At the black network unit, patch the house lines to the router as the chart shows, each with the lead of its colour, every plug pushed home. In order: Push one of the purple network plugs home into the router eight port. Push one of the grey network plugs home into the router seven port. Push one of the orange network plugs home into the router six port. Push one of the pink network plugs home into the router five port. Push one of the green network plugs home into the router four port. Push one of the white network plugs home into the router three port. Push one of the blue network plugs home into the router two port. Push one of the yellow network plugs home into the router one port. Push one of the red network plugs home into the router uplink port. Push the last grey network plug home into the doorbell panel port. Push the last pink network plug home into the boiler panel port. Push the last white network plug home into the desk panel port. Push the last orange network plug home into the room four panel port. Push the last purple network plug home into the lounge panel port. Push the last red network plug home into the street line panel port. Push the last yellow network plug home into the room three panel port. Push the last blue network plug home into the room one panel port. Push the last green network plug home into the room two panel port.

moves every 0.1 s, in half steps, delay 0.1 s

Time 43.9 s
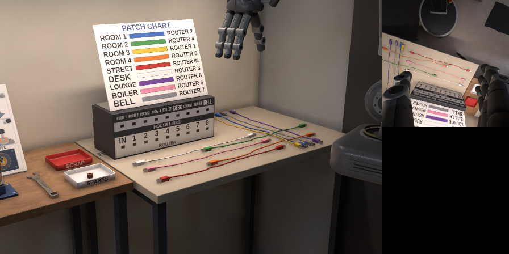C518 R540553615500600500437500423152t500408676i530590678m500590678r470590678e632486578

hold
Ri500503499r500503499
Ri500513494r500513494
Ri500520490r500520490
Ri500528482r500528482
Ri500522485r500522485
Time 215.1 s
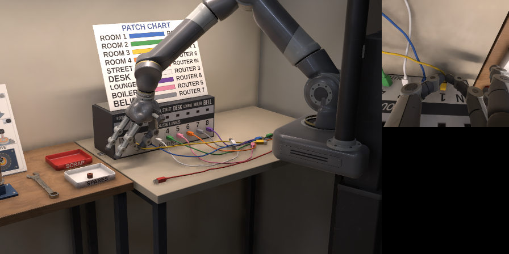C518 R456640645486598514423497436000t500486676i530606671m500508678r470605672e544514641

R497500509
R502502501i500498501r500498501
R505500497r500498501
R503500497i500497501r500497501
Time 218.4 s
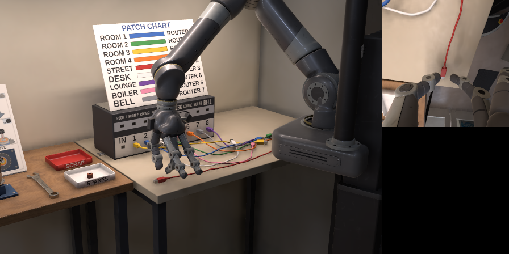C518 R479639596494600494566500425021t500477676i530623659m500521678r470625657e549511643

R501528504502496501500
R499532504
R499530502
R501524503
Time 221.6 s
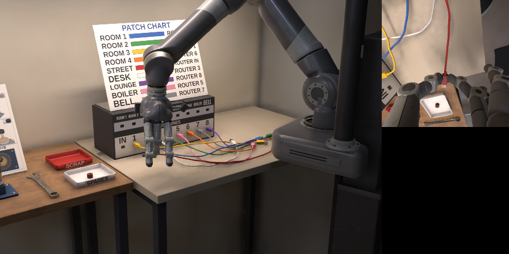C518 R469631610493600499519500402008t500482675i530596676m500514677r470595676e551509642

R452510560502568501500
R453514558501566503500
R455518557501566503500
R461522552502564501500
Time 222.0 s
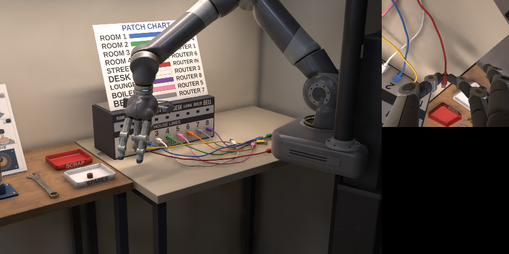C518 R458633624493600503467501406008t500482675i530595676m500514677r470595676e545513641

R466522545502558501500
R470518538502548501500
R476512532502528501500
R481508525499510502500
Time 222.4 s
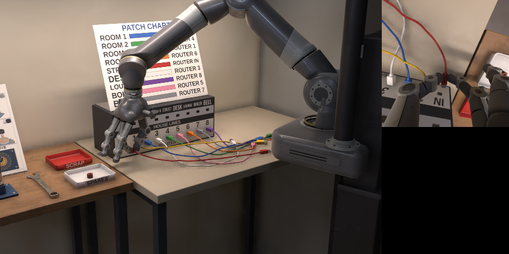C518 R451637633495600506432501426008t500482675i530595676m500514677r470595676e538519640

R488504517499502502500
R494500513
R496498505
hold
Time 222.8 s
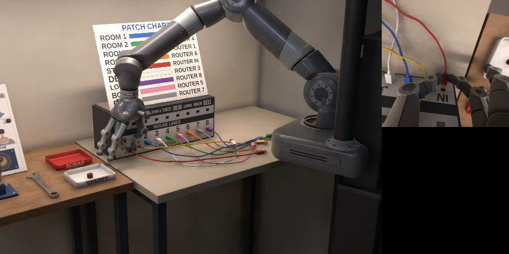C518 R447639639495600507426501433008t500482675i530595676m500514677r470595676e536522641

hold
hold
R499498504502500501500
R496498507
R494498504
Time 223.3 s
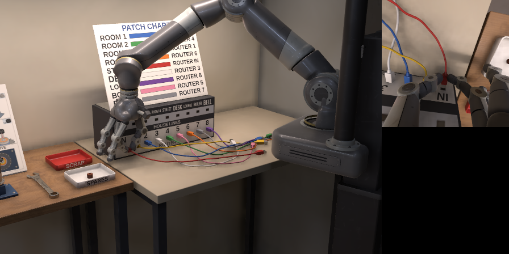C518 R447639639495600507426501433008t500482675i530595676m500514677r470595676e536522641

R496500505
R496500505
R496500505
R496500505502498501500
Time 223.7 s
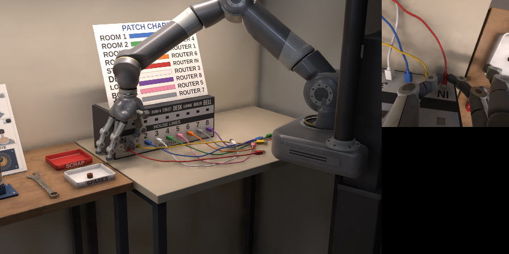C518 R446639640495600508426501433008t500482675i530595676m500514677r470595676e536522641

R496500507503496503500
R494500511505496504500
R494500513505496504500
hold
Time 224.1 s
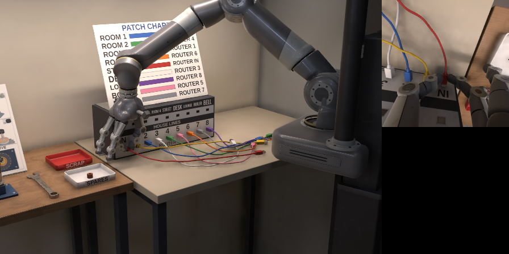C518 R446639641494599510427502431008t500482675i530595676m500514677r470595676e536522641

R496500507
R500500500498502499500
hold
hold
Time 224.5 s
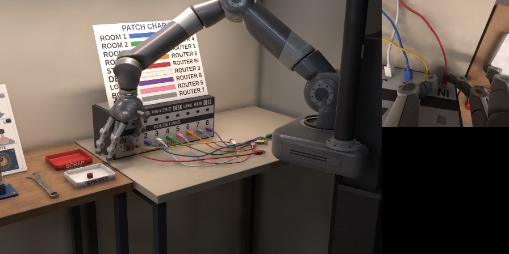C518 R446639641493599510428502431008t500482675i530595676m500514677r470595676e536522641

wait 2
R499500502
Rt500513495m500480491
Rt500499500m500499500
R500500500501502503500t500498500m500501500
R500500500503502503500t500497500m500502500
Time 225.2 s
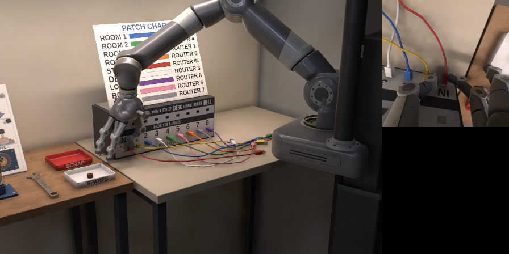C518 R445639642493599510427502431010t500481676i530595676m500515678r470595676e536522641

R504502495504502506500t500498500m500502500
R507504485503506510500
R511506480501508511500t500499500
R513506481501510511500
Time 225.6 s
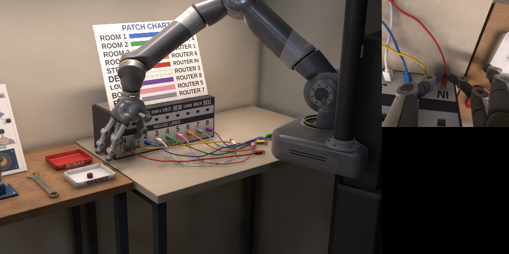C518 R446639639488599512425499434015t500479676i530595676m500517678r470595676e537519639

R509504486501508509500i500530481m500495500r500530481
R505502491
Rm500495500
Rm500495500
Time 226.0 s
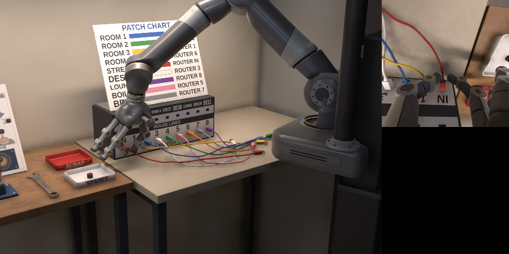C518 R448640637484598514422496437012t500478676i530620661m500513678r470620661e540516637

R499500502m500495500
Rm500495500
R499500502m500495500
R499500502m500495500
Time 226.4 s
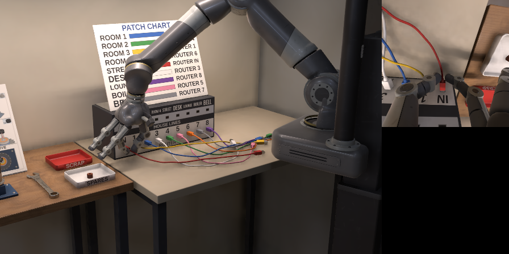C518 R448640637484598514422496437007t500478676i530624658m500508678r470625657e539516637

Rt500501500m500499499
Rt500508498i500499500m500489495r500498502
Rt500518493i500496503m500476486r500494505
R497500501t500527487i500493506m500462475r500493506
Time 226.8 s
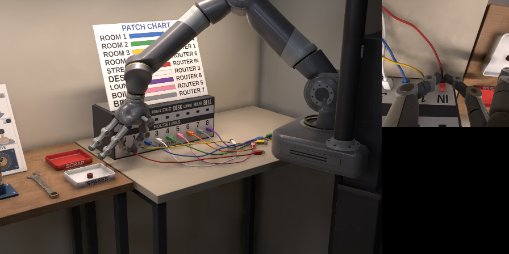C518 R448640637484598514422496437001t500480675i530622660m500505677r470624658e539516637

R492500504t500529486i500493505m500460472r500492506
R487498508i500494504m500459471r500492506
R484498511t500531484i500495504m500456467r500492506
R482498517t500531483i500492505m500455466r500492505
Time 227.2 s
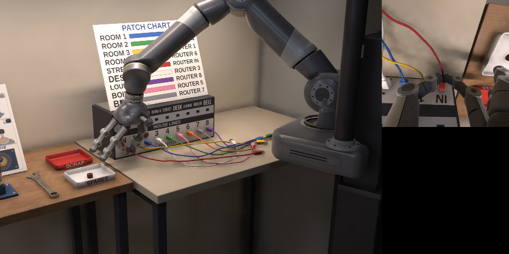C518 R446640637485598513422496437000t500481675i530612667m500505677r470614665e539517637

R482498523i500492505r500492505
R480498527i500495503r500492505
R480500529i500495503r500492505
R482498521i500495502r500492505
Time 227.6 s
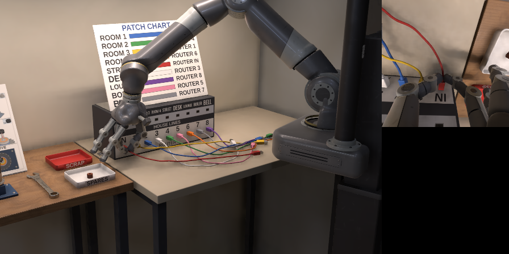C518 R445640638485598513422496438000t500481675i530605672m500504677r470605671e537519638

R492498510i500496502r500494503
R497498501i500497502r500497501
R501498496i500496502
R504500495i500497501r500498501
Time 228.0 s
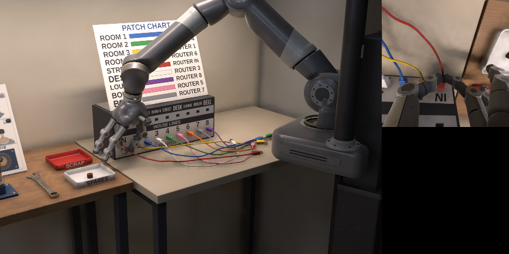C518 R445640638485598513422496438000t500482675i530601674m500504677r470598675e538518637

Ri500499500r500496501
R501500496i500498500
Ri500497501
hold
R501498496t500528486i500502499m500460471r500504499
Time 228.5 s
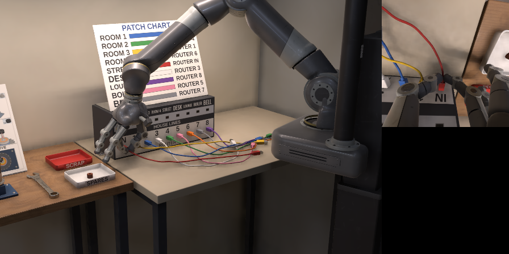C518 R446640638484598514422496437000t500482675i530596676m500504677r470594676e538517637

Rt500516493i500514493m500480486r500513494
R501486496t500501499i500522487m500506498r500522488
R502468494t500495501i500520488m500516501r500522486
R503452492t500494501i500516489m500518501r500518486
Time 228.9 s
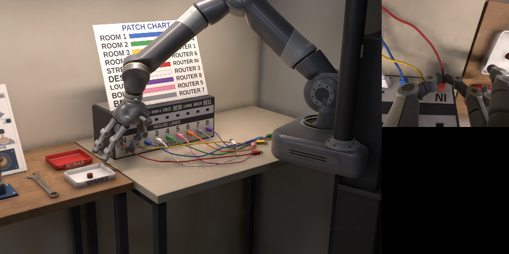C518 R446639638484598514422496437001t500482675i530607670m500506677r470605671e539517636

R504446493t500494502i500511491m500514503r500511491
R503460497t500497501m500506501
R502482501m500500501
Ri500505496
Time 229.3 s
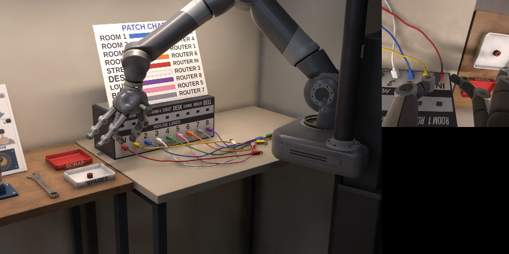C518 R447629636484598514422496437021t500477676i530621660m500522678r470624657e543512635

hold
Ri500504496
Ri500501499 B496500500
B484500500
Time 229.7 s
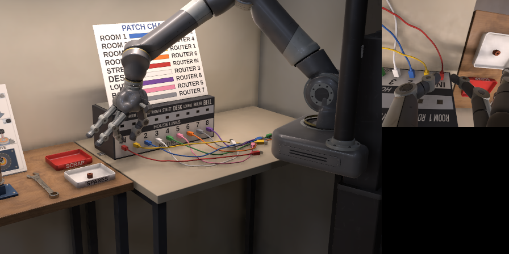C518 R447629636484598514422496437021t500477676i530625657m500521678r470625657e543512635

B468500500
B456500500
B453500501
B457500501
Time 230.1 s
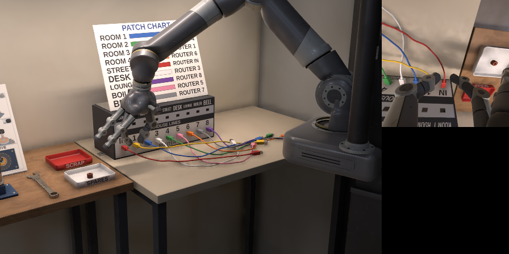C518 R456629628484598513422496437021t500477676i530625657m500521679r470624657e552512627

B469500500
B485500500
hold
hold
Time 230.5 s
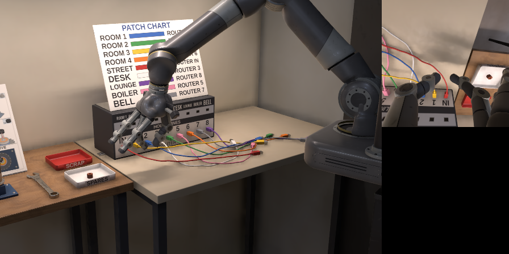C518 R467629619484598514422496437021t500477676i530625657m500521678r470624657e563512618

hold
hold
hold
hold
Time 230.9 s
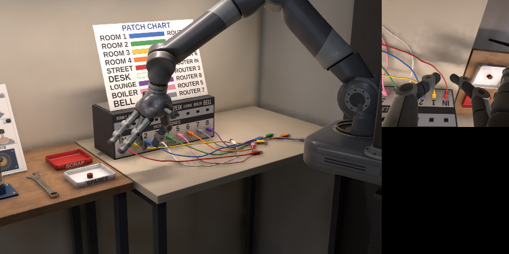C518 R467629619484598514422496437021t500477676i530625657m500521678r470624657e563512618

hold
hold
hold
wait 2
R513488506
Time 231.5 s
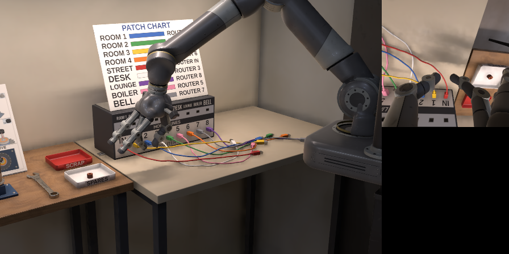C518 R467629619484598513422496437021t500477676i530625657m500521678r470624657e563512618

R528480516500502500500
R552480528500508500500
R570486536498518499500
R583492543499532497500
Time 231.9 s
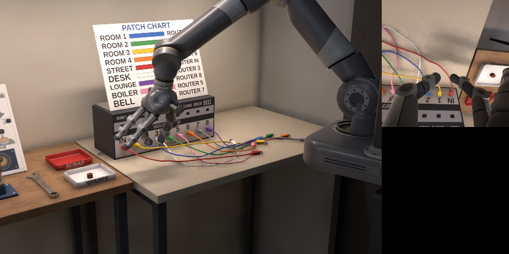C518 R473626623484598514421496439021t500477676i530625657m500521679r470625657e569508618

R588498547499544497500
R590500547499546497500
R591502548497546497500
R591504550497548497500
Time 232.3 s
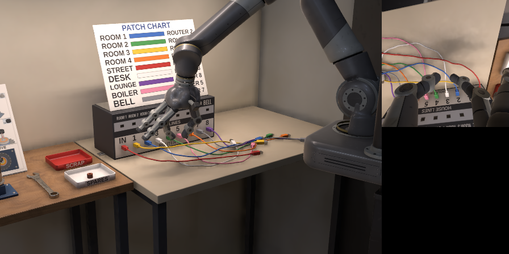C518 R492625633489598517406496465021t500477676i530625657m500521679r470624657e580500616

R589504549497546497500
R590504547497546497500
R590504547499546497500
R591506550499546497500
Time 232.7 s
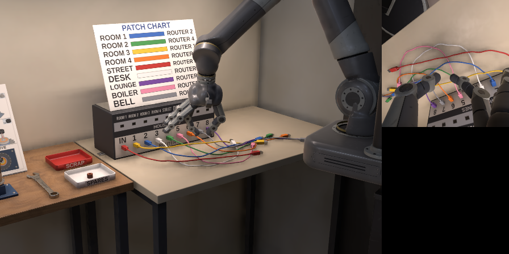C518 R513626643497599517400497500021t500477676i530625657m500521679r470624657e590495614

R591506550496546499500
R591506550496544499500
R589506549498544499500
R590508547498546499500
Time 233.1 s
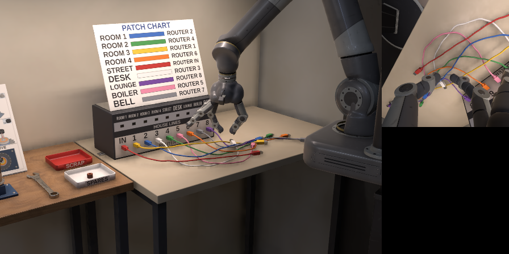C518 R533627654502599515406497535021t500477676i530625657m500521679r470624657e598492612

R591508548498546499500
R591508550498546499500
R589508549498546499500
R589510549498546499500
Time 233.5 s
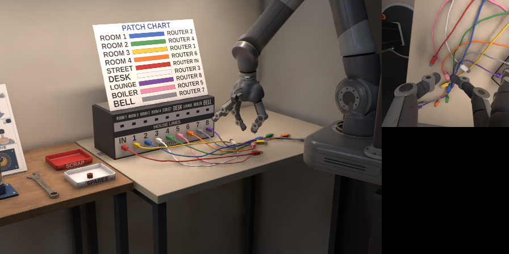C518 R554629664507599511425498566021t500477676i530625657m500521679r470624657e603491612

R589510549498548499500
R591510548497548501500
R591510548497550501500
R591510548497552501500
